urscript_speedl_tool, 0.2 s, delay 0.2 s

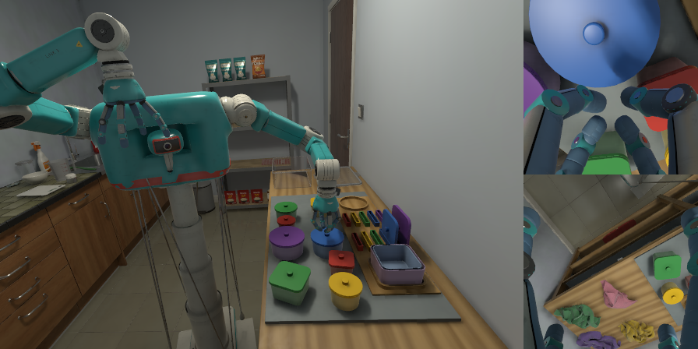R -308 99 607, 0 100 0, 99 0 15, 126, tips 0 -73 123, 72 0 123, 0 72 123, -72 0 123. L 176 503 787, -4 100 -2, 99 4 10, 21, tips 0 20 122, 14 0 121, 0 -14 121, -14 0 121. Base. Camera 1485, -3 34 94, 100 9 0

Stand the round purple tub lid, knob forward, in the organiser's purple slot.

speedl(in_tool([0.000, 0.000, 0.000, 0.00, 0.00, 0.00]), a=5) # right
rq_move(0) # right
set_thumb([0.000, 0.000, 0.000]) # right
set_index([0.000, 0.000, 0.000]) # right
set_middle([0.000, 0.000, 0.000]) # right
set_ring([0.000, 0.000, 0.000]) # right
speedl(in_tool([0.043, -0.100, 0.009, 0.04, 0.02, 0.71]), a=5) # left
rq_move(200) # left
set_thumb([0.000, -0.008, 0.003]) # left
set_index([0.008, 0.000, 0.005]) # left
set_middle([0.000, -0.008, 0.005]) # left
set_ring([-0.008, 0.000, 0.005]) # left
set_base([0.000, 0.000, 0.00])
